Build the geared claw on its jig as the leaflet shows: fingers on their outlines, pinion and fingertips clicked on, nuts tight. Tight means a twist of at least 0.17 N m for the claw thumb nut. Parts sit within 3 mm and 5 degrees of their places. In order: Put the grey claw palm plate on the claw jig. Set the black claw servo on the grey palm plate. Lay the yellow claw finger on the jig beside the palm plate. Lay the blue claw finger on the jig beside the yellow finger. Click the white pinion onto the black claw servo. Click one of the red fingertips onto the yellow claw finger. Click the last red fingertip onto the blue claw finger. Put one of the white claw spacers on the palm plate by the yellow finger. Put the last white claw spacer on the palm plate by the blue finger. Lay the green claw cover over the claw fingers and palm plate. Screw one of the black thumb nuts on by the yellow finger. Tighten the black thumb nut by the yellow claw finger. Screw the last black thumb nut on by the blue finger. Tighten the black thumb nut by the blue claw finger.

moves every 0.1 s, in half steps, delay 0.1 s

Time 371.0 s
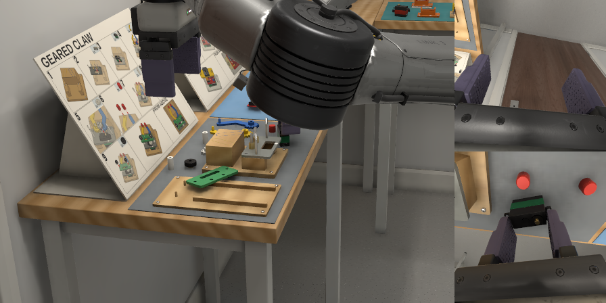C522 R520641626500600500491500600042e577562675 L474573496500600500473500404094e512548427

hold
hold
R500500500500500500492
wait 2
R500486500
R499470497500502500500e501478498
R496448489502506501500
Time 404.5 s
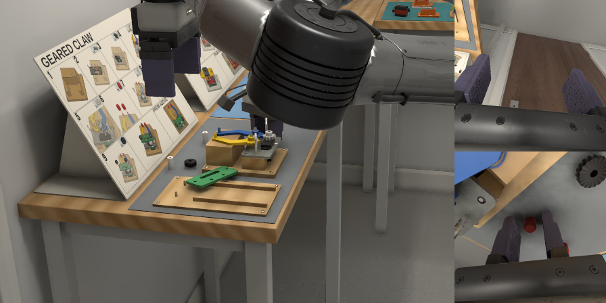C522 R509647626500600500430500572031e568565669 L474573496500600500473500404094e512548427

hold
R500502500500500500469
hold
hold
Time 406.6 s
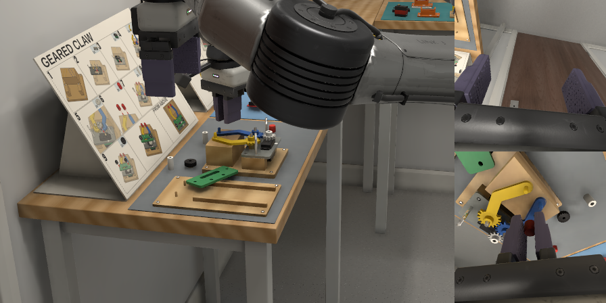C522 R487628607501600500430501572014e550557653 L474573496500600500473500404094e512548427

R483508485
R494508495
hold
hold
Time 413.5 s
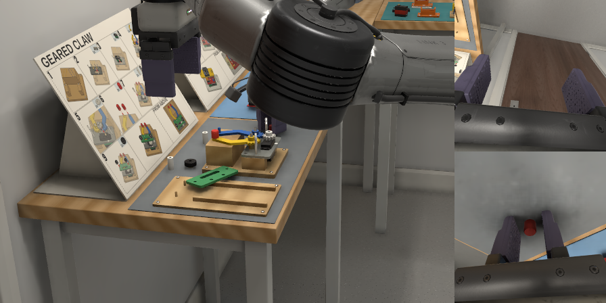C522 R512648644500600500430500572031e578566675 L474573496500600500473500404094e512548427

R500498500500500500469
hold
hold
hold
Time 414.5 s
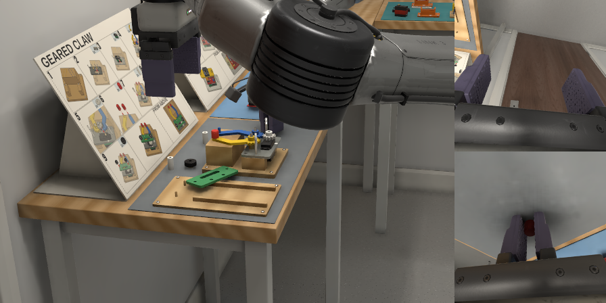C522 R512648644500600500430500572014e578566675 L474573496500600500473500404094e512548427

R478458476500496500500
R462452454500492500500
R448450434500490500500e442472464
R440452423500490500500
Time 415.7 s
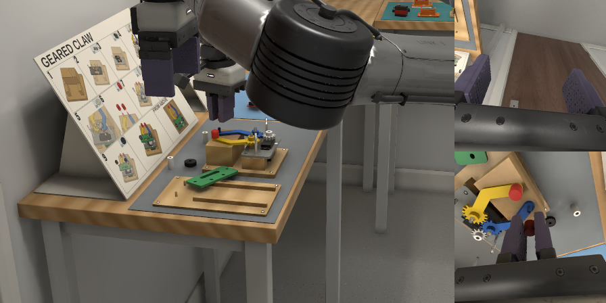C522 R485628610501600500419500559014e550559653 L474573495500600500473500404094e512548427

hold
hold
hold
R500502500
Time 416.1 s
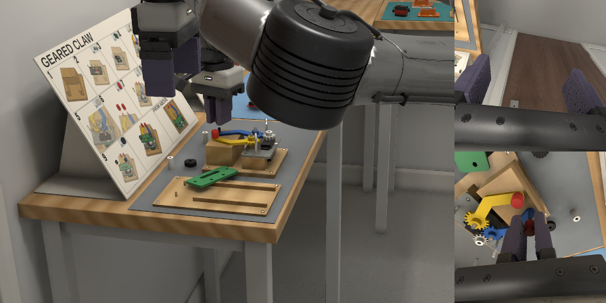C522 R484629609500600500419500558014e549559653 L474573496500600500473500404094e512548427

R500504500
R498506499
R498508499
R500508500
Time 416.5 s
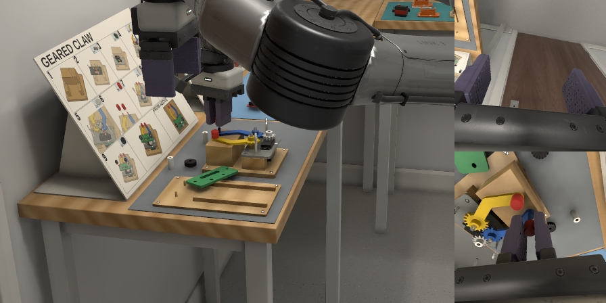C522 R484630609500600500419500558014e549559652 L474573496500600500473500404094e512548427

R501510498
R501510498
R500510500
R500510500e497496496
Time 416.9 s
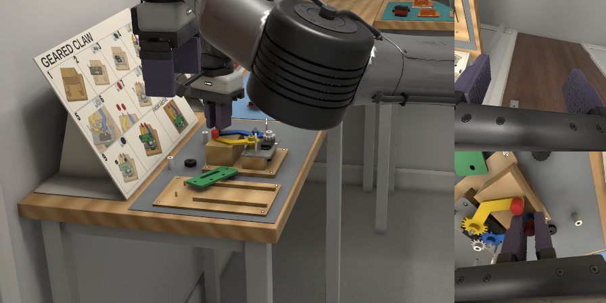C522 R484632609500600500419500558014e549561652 L474573496500600500473500404094e512548427

R500510500e497498496
R500506500
R500504500
hold
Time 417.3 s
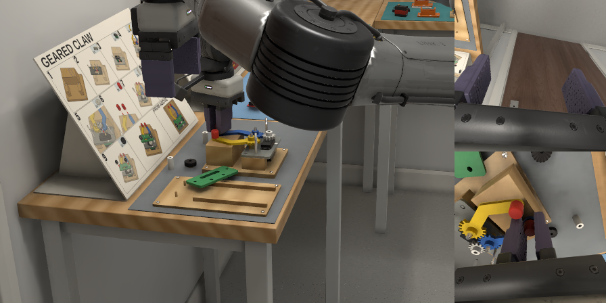C522 R484634609500600500419500558014e548561652 L474573495500600500473500404094e512548427

hold
R500504500
R500506500
R500510500
R500512500
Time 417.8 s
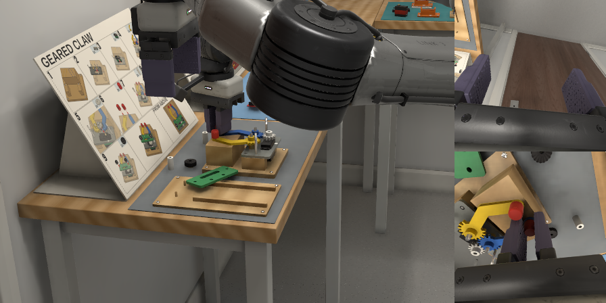C522 R484634609500600500419500558014e548561652 L474573496500600500473500404094e512548427

R500516500
R500520500
hold
R502520501
R502518501
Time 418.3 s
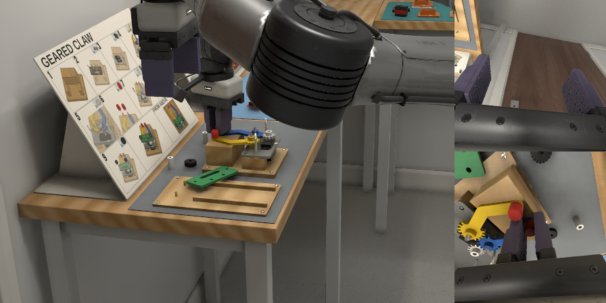C522 R484634609500600500419500558014e548561652 L474573496500600500473500404094e512548427

R501514498
R501508498
R501504498
R501502498
R502502501
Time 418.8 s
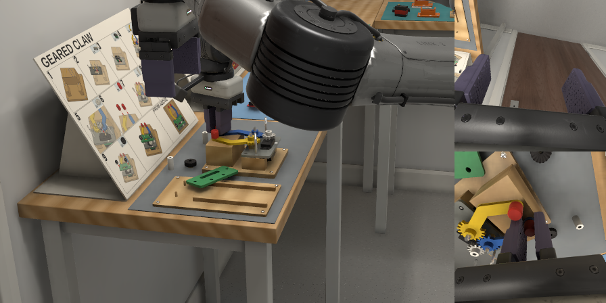C522 R484634609500600500419500558014e548561652 L474573496500600500473500404094e512548427

hold
hold
R500502500501500498510
R500502500501500498508
R500502500500500500500
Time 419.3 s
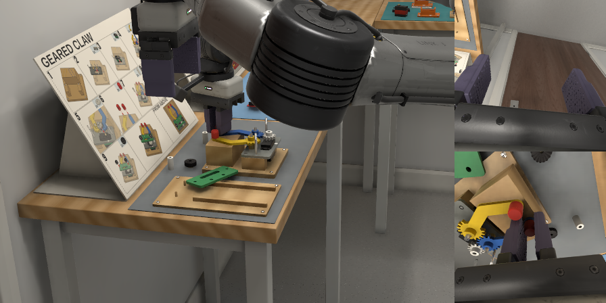C522 R484634609500600500419500558014e548561652 L474573496500600500473500404094e512548427

hold
hold
R500498500
hold
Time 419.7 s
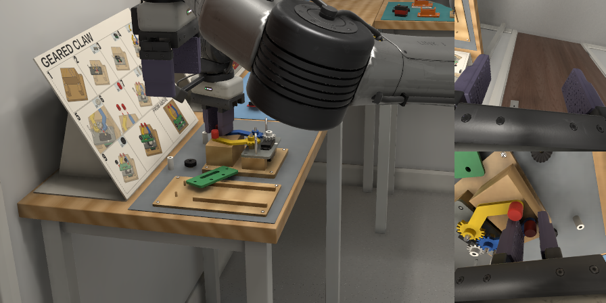C522 R484634609500600500419500558022e548561652 L474573496500600500473500404094e512548427

hold
hold
R500486500
R498472499500496500500
R491460496500482500500
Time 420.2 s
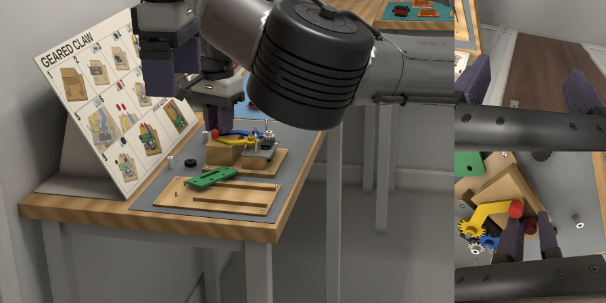C522 R484632609500600500419500558022e548561652 L474573495500600500473500404094e512548427

R483460494500464500500
R470472488500438500500
R461490483500418500508
R457504479500408500500
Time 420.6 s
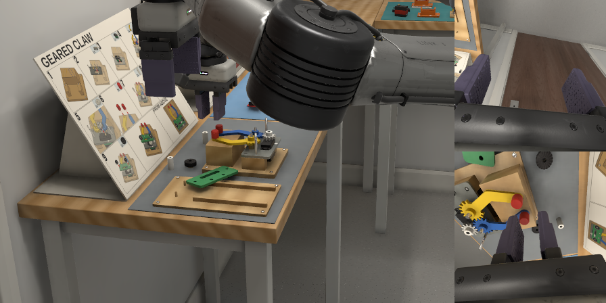C522 R480626607500600500404500530022e547558650 L474573496500600500473500404094e512548427

R457508479500406500500
R456512480500404500500e471516459
R456514480500404500500
R456516480502406501500
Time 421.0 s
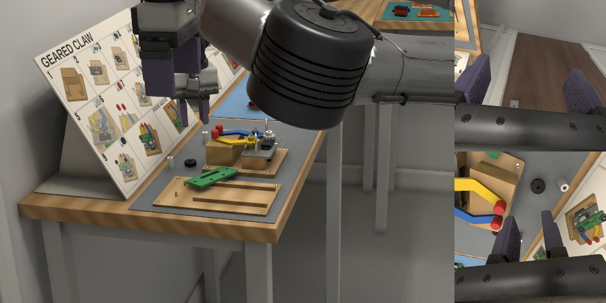C522 R471627603500600500407500464030e541562642 L474573496500600500473500404094e512548427

R456518480502406501500
R459520480500408500500
R462524481500414500500
R471528486499434502500
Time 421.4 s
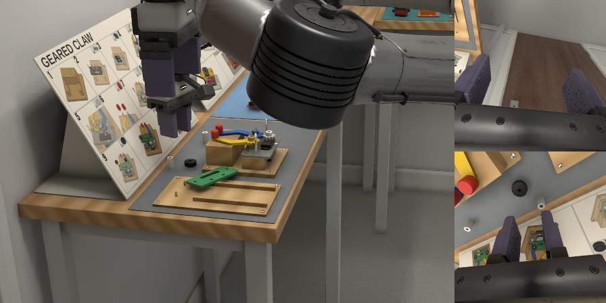C522 R462631599500600500448500415030e535567633 L474573496500600500473500404094e512548427

R479526492499456502500
R490518497500478500500
hold
hold
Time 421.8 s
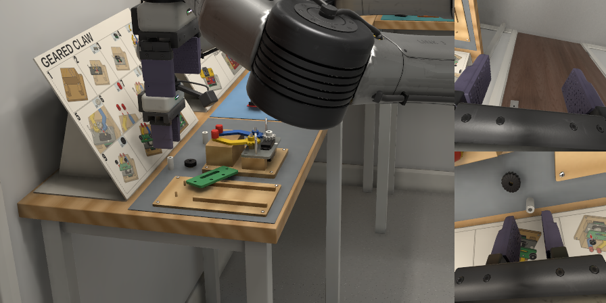C522 R458636598500600500473500404030e533572627 L474573495500600500473500404094e512548427

hold
R508510497502500501497
R513522495502500501497
R513532495
R508534497
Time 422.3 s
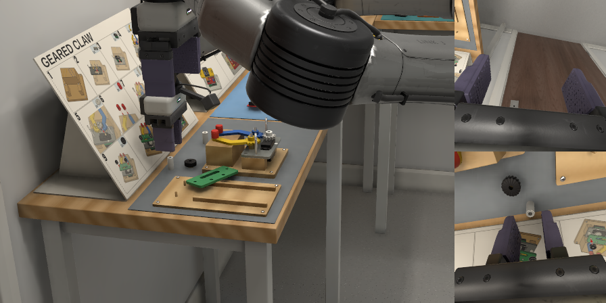C522 R460638597500600501473501404030e533573627 L474573496500600500473500404094e512548427

R503530499
R500522500
R500512500
hold
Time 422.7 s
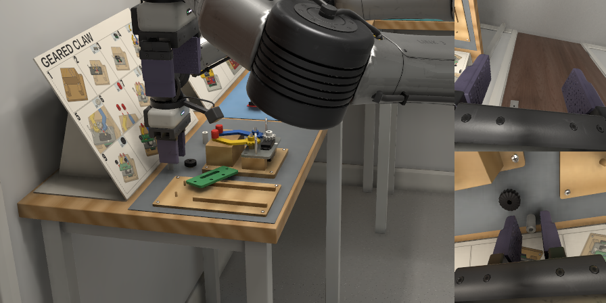C522 R461644597500600501473501404027e533576627 L474573495500600500473500404094e512548427

hold
R500500500500500500493
hold
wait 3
R500500500500500500493
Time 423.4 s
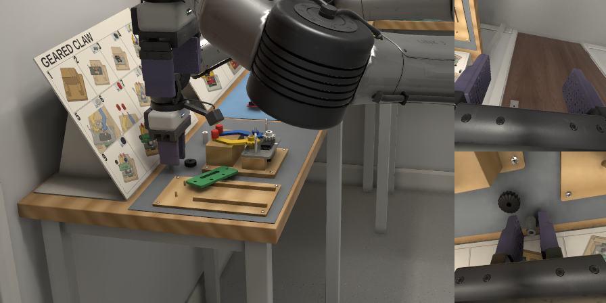C522 R461644597500600501473501404020e533576627 L474573496500600500473500404094e512548427

hold
R500500500500500500495
hold
hold
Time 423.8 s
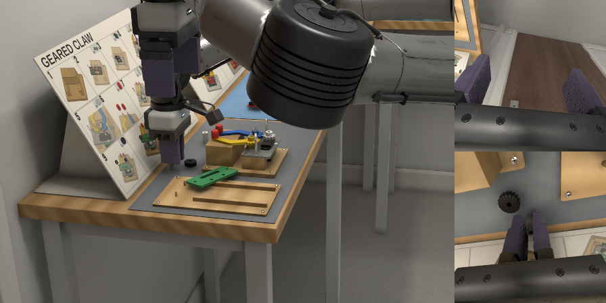C522 R461644597500600501473501404011e533576627 L474573496500600500473500404094e512548427

hold
R500500500500500500496
R500500500500500500504
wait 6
R500484500
R503468499500502500500
R520450496500506500500
R544440493500510500500
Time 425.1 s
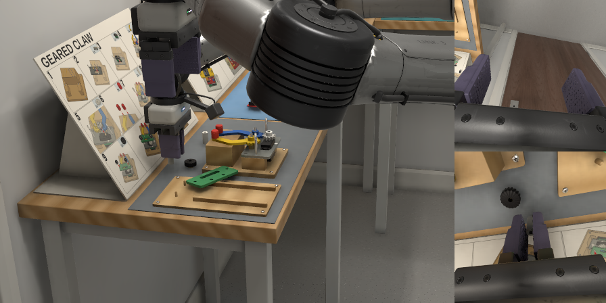C522 R461640597500600501472501404011e534574628 L474573495500600500473500404094e512548427

R571436488500516500500e530440562 Le500502500
R590440485498522499500
R603448482498524499500
R606454479499524497500
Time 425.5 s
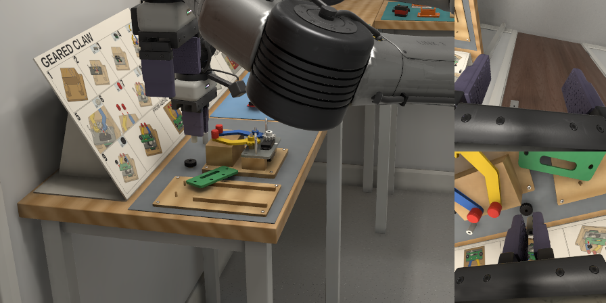C522 R476628594499600500460500408011e539564639 L474573496500600500473500404094e512548427

R608462480499526497500
R604468480499524497500
R586484485498520499500e528476529
R562498488501514498500
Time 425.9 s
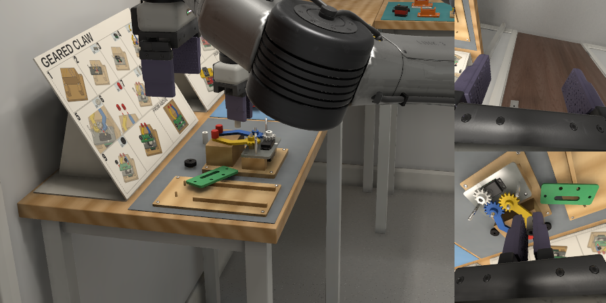C522 R497620590499600500446500416011e548556650 L474573496500600500473500404094e512548427

R532506494501508498500
R511506496
hold
R500502500
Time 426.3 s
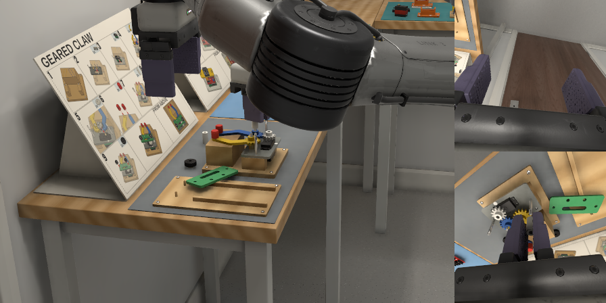C522 R503621588500600501441500419011e550554652 L474573495500600500473500404094e512548427

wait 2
R500502500
R500506500
R500508500
R502508501
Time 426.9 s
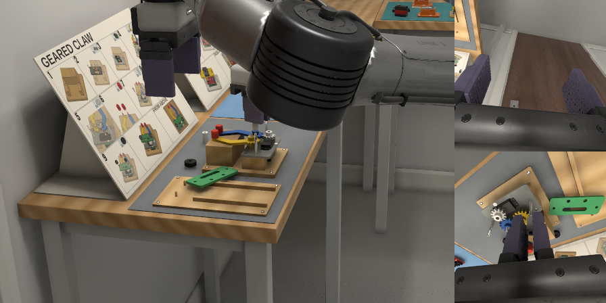C522 R503622588500600501441500419011e550555652 L474573496500600500473500404094e512548427

R502508501
R500510500
R500510500
R500510500
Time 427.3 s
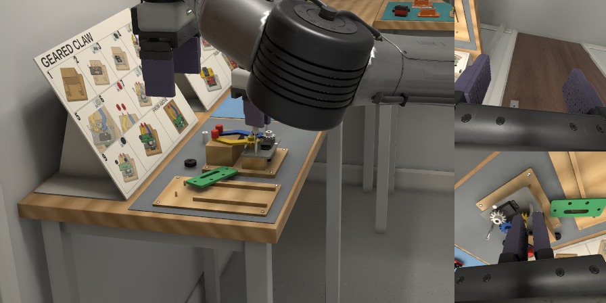C522 R503623589500600501441501419011e549556652 L474573496500600500473500404094e512548427

R500512500
R500512500
R500512500
R500512500
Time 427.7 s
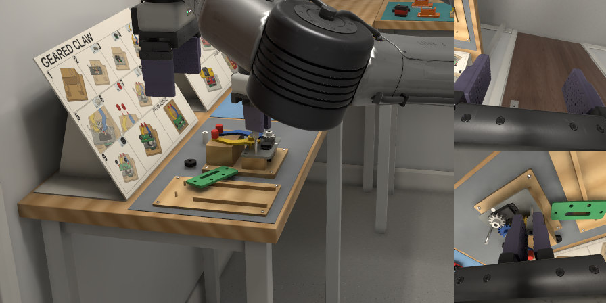C522 R503626589500600501441501419011e549557652 L474573496500600500473500404094e512548427

R500512500
R500510500
R500510500
R500512500
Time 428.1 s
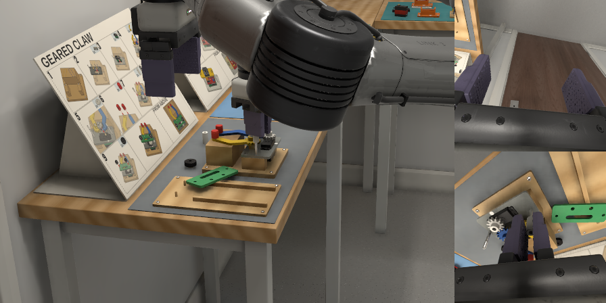C522 R503628589500600501441500419011e549559652 L474573496500600500473500404094e512548427

R500512500
R500512500
R500512500
R500512500
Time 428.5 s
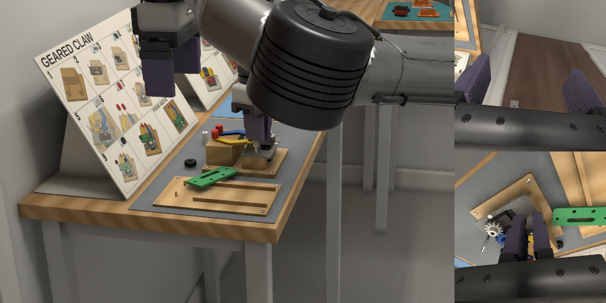C522 R503631589500600501441501419011e549560652 L474573496500600500473500404094e512548427

R500512500
R500512500
R500512500
R500512500
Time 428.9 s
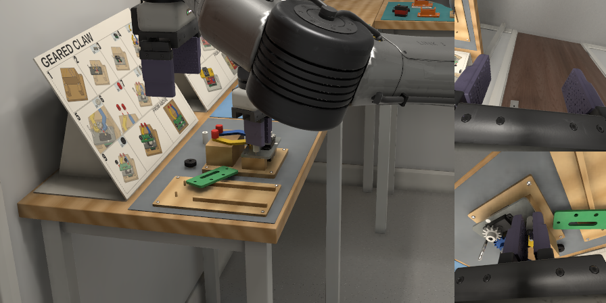C522 R503633589500600501441500419011e548562652 L474573496500600500473500404094e512548427

R500508500500500500510
R500504500500500500508
hold
hold
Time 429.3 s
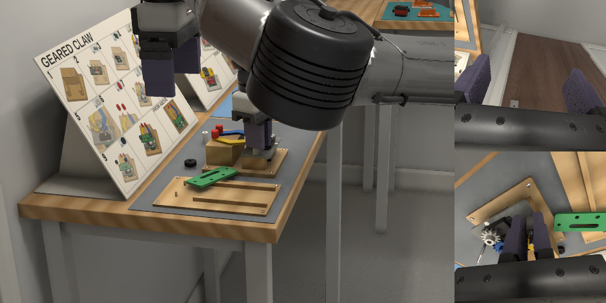C522 R503635589500600501441500419016e548562652 L474573496500600500473500404094e512548427

hold
hold
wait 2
R500486500
R499470502
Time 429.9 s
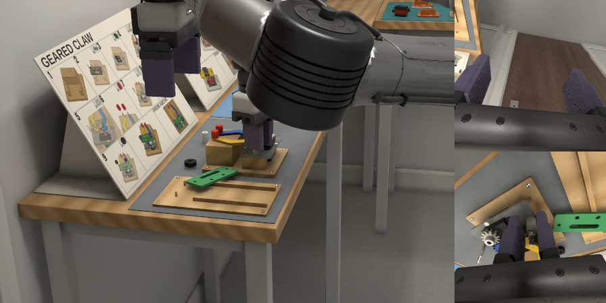C522 R503635589500600501441501419019e548563652 L474573496500600500473500404094e512548427

R488452514500502500500
R477450533500504500511
R459462560500508500500
R446484582500510500500e521492521
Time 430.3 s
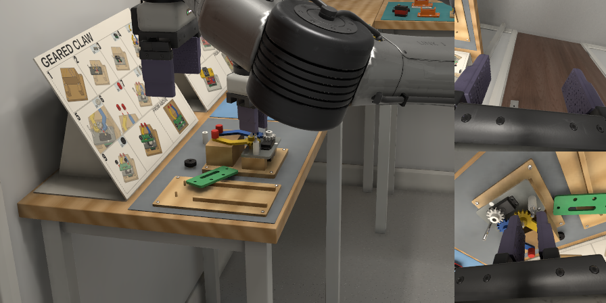C522 R500626593500600501440500420019e550559653 L474573495500600500473500404094e512548427

R439500592500510500500e514502516
R436508593500510500500e510510512
R438516590500512500500e505520507
R439522590500512500500e498520499
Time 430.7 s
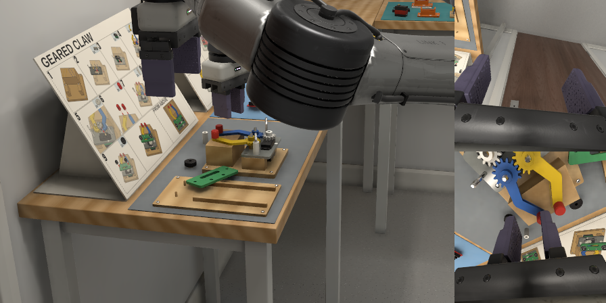C522 R488626612500600500434500425030e553559656 L474573496500600500473500404094e512548427

R441530587500510500500
R447536579499508502500
R462538555501506503500
R477536533502504501500
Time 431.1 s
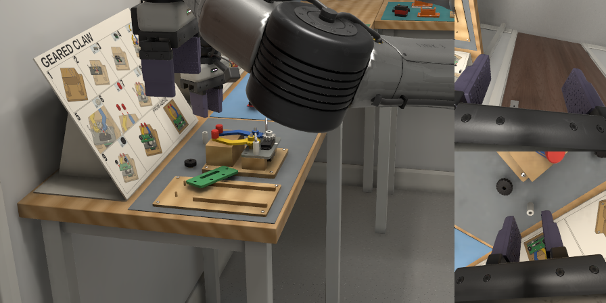C522 R478631627500600499430500429030e551564655 L474573496500600500473500404094e512549427

R489524513
hold
hold
hold
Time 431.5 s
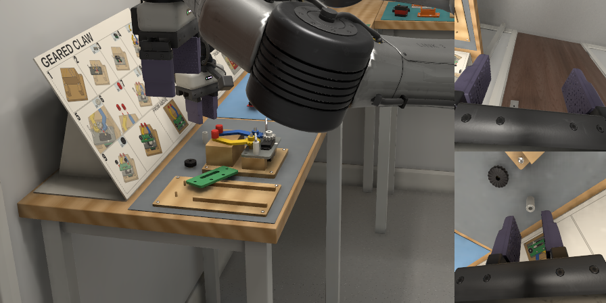C522 R475636631500600500428500430030e550568654 L474573495500600500473500404094e512549427

R503512495500500500497
R505524489500500500497
R507532490
R503532495
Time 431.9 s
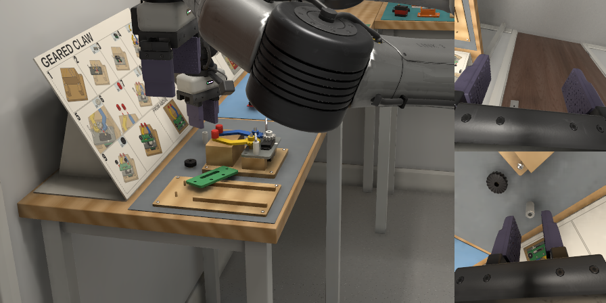C522 R475639630500600500428500430030e550569654 L474573496500600500473500404094e512549427

R501528498
R500522500
R500512500
R500506500
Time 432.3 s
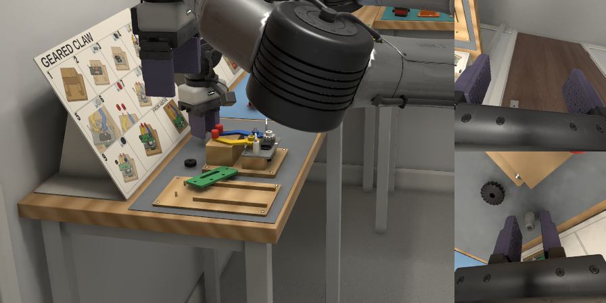C522 R475644630500600500428500430027e549572653 L474573495500600500473500404094e512549427

hold
R500500500500500500493
hold
hold
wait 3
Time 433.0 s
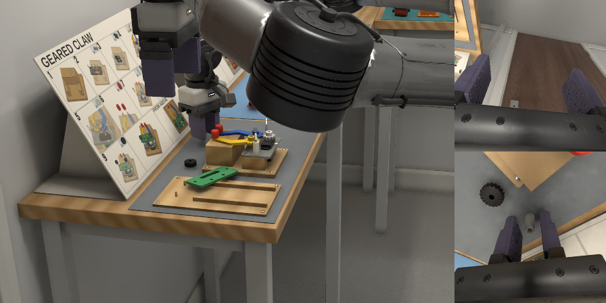C522 R475644630500600500428500430022e549572653 L474573496500600500473500404094e512549427

R500500500500500500493
hold
R500500500500500500496
hold
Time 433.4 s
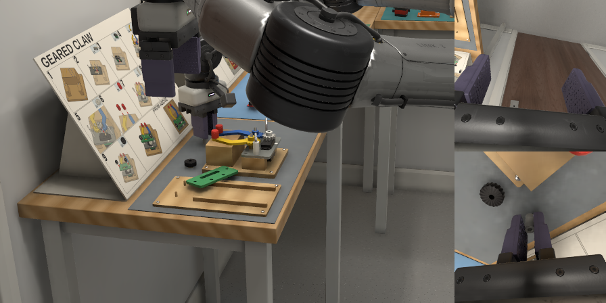C522 R475644630500600500428500430011e549572653 L474573496500600500473500404094e512549427

R500500500500500500496
hold
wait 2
R500486500
R503470499500502500500
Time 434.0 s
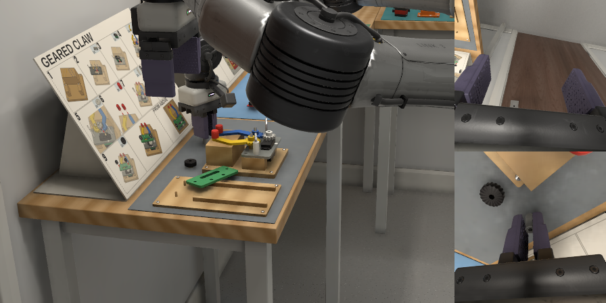C522 R475644630500600500428500430011e549572653 L474573496500600500473500404094e512549427

R513452491500504500500
R529444483500510500500
R551438469500516500500
R569440460498520499500
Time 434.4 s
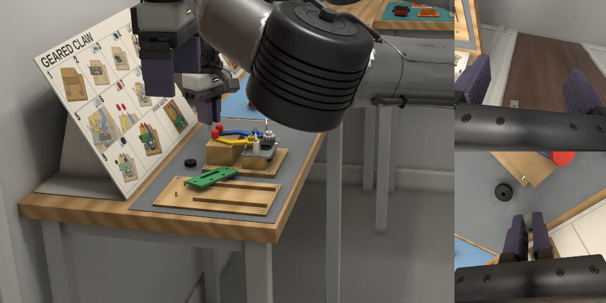C522 R479634627499600500425500434011e552567656 L474573495500600500473500404094e512549427

R579444452498524499500e538454532
R583452450498526499500
R584460448500526500500
R582470451501524498500
